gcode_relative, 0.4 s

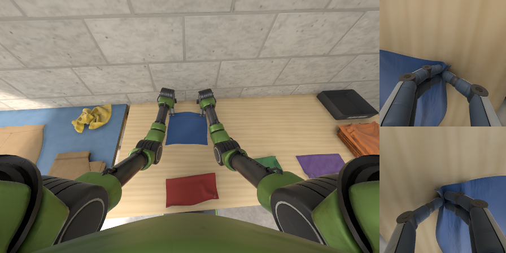R 690 -93 14, -9 0 -100, -100 1 9, 3, tips 0 -9 142, 12 11 144, -12 11 144. L 693 132 14, -11 0 -99, 99 5 -11, 1, tips 0 8 142, 12 -10 144, -12 -10 145. Base. Head 0 58. Camera 103 0 771, 53 0 -85, 0 -100 0

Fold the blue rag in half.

T1 G91 G1 X-1.5 Y-0.4 Z-0.4 A0.1 B1.2 C0.0 S0.0
T1 M100 (thumb) 0.0 8.9 -4.6
T1 M100 (index) 0.0 -6.8 -3.3
T1 M100 (middle) 0.0 -8.6 -3.5
T2 G91 G1 X-1.3 Y0.0 Z-0.3 A0.0 B0.0 C0.0 S0.0
T2 M100 (thumb) 0.0 -9.8 -5.3
T2 M100 (index) 0.0 7.6 -3.5
T2 M100 (middle) 0.0 8.4 -3.7
